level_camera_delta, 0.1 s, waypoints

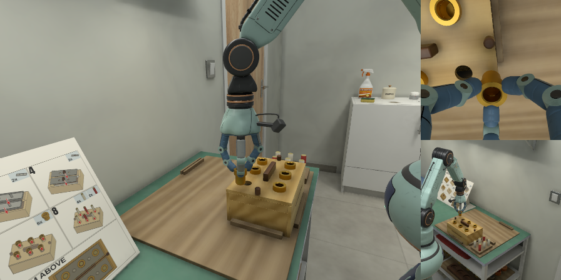R 61 235 513, -1 100 0, -91 -1 -41, 24, tips 0 -19 145, 18 11 145, -17 10 145. Base. Camera 399, -2 30 95, 100 5 0

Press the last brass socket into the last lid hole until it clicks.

R520508533500496499486t500527483i466480473m534480472 B500500500
